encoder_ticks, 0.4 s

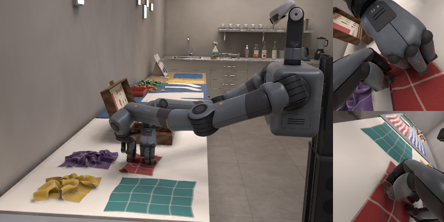R joints 48 26 -42 81 78 -74 -49, 587 3 868, 1 0 -100, -7 100 0, 0, tips 18 43 121, 25 58 124, 6 56 123, -14 43 56. L joints 65 20 -51 49 92 -67 -58, 672 6 869, -1 -1 -100, -7 100 -1, 0, tips 18 -41 121, 25 -58 124, 6 -57 122, -14 -43 56. Torso joints 662. Base. Camera 293 1499 1415, 15 -97 -21, -99 -15 1
2597,2343,1566,2965,2941,1206,1485,0,18,43,121,25,58,124,6,56,123,-14,43,56,2789,2279,1471,2611,3096,1287,1390,0,18,-41,121,25,-58,124,6,-57,122,-14,-43,56,662,0,0,2048

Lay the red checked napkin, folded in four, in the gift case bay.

2604,2353,1575,2986,2946,1190,1504,0,20,60,114,24,48,120,6,45,118,-13,42,57,2800,2303,1456,2645,3113,1285,1414,0,20,-59,114,24,-46,120,6,-49,119,-14,-43,56,663,0,0,2048
